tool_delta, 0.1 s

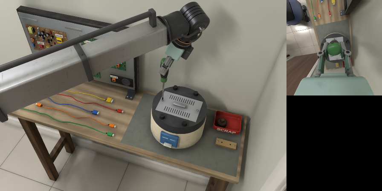R 77 666 751, -29 94 16, 46 -1 89, 32. Base. Camera 986, 0 73 68, 100 0 0

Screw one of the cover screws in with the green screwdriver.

R497499506501500498468 B500500500
